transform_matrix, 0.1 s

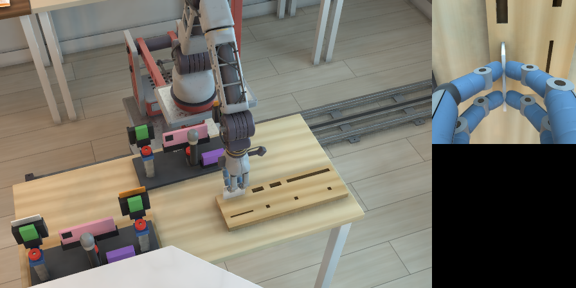R 810 -35 85, 0 -1 -100, 100 -2 0, 0, tips 18 -7 147, 18 8 146, -18 8 146, -18 -7 146. Base. Camera 1684 -419 1311, -63 23 -74, 35 94 0
matrix: 0.022 1.000 0.003 0.810 1.000 -0.022 -0.007 -0.035 -0.006 0.003 -1.000 0.085; gripper: 0.000; thumb: 0.018 -0.007 0.147; index: 0.018 0.008 0.146; middle: -0.018 0.008 0.146; ring: -0.018 -0.007 0.146
base: 0.000 0.000 0.000

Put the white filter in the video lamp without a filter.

matrix: 0.022 1.000 0.005 0.810 1.000 -0.022 -0.007 -0.035 -0.007 0.005 -1.000 0.125; thumb: 0.018 0.003 0.142; index: 0.018 -0.008 0.139; middle: -0.018 -0.006 0.140; ring: -0.018 0.006 0.140
